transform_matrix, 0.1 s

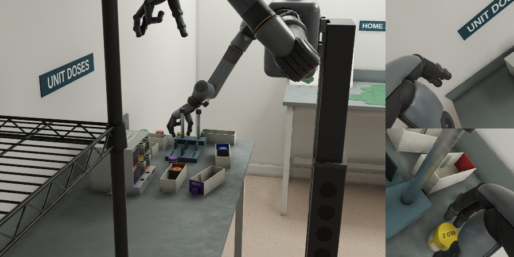R 513 -297 34, 0 -1 -100, 94 35 0, 48, tips 17 15 124, 26 79 125, 6 79 124, -13 40 66. L 375 487 589, 0 0 -100, -100 0 0, 96, tips 17 13 122, 29 -106 123, 6 -107 125, -13 -40 67. Base. Camera 8 1807 771, 20 -93 -31, -98 -21 0
right matrix: -0.347 0.938 0.002 0.513 0.938 0.347 -0.006 -0.297 -0.006 0.000 -1.000 0.034; gripper: 0.048; thumb: 0.017 0.015 0.124; index: 0.026 0.079 0.125; middle: 0.006 0.079 0.124; ring: -0.013 0.040 0.066
left matrix: 0.000 -1.000 0.000 0.375 -1.000 0.000 0.000 0.487 0.000 0.000 -1.000 0.589; gripper: 0.096; thumb: 0.017 0.013 0.122; index: 0.029 -0.106 0.123; middle: 0.006 -0.107 0.125; ring: -0.013 -0.040 0.067
base: 0.000 0.000 0.000

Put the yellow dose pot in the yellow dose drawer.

right matrix: -0.347 0.938 0.003 0.513 0.938 0.347 -0.006 -0.297 -0.007 0.000 -1.000 0.034; gripper: 0.041; thumb: 0.017 0.020 0.124; index: 0.026 0.075 0.125; middle: 0.006 0.075 0.124
left matrix: -0.001 -1.000 0.001 0.375 -1.000 0.001 0.000 0.487 0.000 -0.001 -1.000 0.589
